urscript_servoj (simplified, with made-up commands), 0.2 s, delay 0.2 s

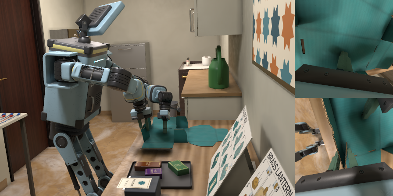R joints 98 24 -115 113 65 -62 5, 376 -61 63, 13 10 -99, 99 2 13, 24. L joints 62 21 -68 81 66 -70 51, 477 39 15, 0 -38 -93, 1 -93 38, 0. Torso joints 495. Base. Camera 725 -1728 612, -19 96 -21, 98 18 -6
right: servoj([1.7075, 0.4184, -2.0137, 1.9686, 1.1377, -1.0812, 0.0922])
right: rq_move(200)
left: servoj([1.0849, 0.3726, -1.1896, 1.4158, 1.1531, -1.2303, 0.8880])
left: rq_move(255)
set_torso([0.495])
set_base([0.000, 0.000, 0.0000])

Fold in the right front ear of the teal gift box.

right: servoj([1.7991, 0.4524, -1.9511, 2.0058, 1.2795, -1.1277, 0.1148])
right: rq_move(248)
left: servoj([1.0927, 0.3912, -1.1993, 1.4507, 1.1538, -1.2509, 0.8577])
left: rq_move(172)
set_torso([0.494])
